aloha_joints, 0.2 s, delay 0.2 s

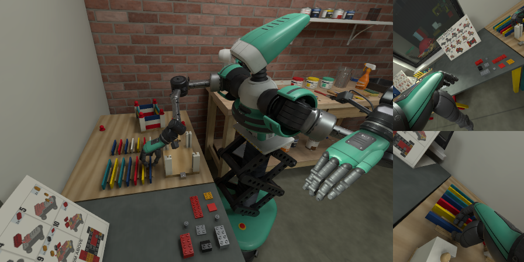R joints 96 25 -102 99 36 -78 96, 582 -28 806, 14 -3 -99, 97 -18 14, 16, tips 15 31 124, 23 62 125, 6 62 126, -10 40 66, -21 39 59. L joints 122 135 -64 128 107 -94 -3, 233 483 1068, 0 1 -100, -100 -1 0, 96, tips 15 12 123, 21 -106 124, 4 -106 125, -13 -107 122, -28 -104 102. Torso joints 184. Base. Camera 651 649 1385, -34 -78 -52, -92 38 3
[2.128, 2.350, -1.114, 2.233, 1.872, -1.638, -0.060, 1.00, 0.015, 0.012, 0.123, 0.021, -0.106, 0.124, 0.004, -0.106, 0.125, -0.013, -0.107, 0.122, -0.028, -0.104, 0.102, 1.674, 0.436, -1.780, 1.728, 0.634, -1.361, 1.683, 0.16, 0.015, 0.031, 0.124, 0.023, 0.062, 0.125, 0.006, 0.062, 0.126, -0.010, 0.040, 0.066, -0.021, 0.039, 0.059, 0.184, 0.000, 0.000, 0.000]

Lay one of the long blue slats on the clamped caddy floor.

[2.127, 2.350, -1.114, 2.233, 1.872, -1.638, -0.060, 1.00, 0.015, 0.012, 0.123, 0.021, -0.106, 0.124, 0.004, -0.106, 0.125, -0.013, -0.107, 0.122, -0.028, -0.104, 0.102, 1.651, 0.429, -1.789, 1.713, 0.610, -1.348, 1.696, 0.05, 0.015, 0.038, 0.125, 0.023, 0.057, 0.125, 0.006, 0.055, 0.126, -0.010, 0.040, 0.067, -0.021, 0.039, 0.059, 0.184, 0.000, 0.000, 0.000]
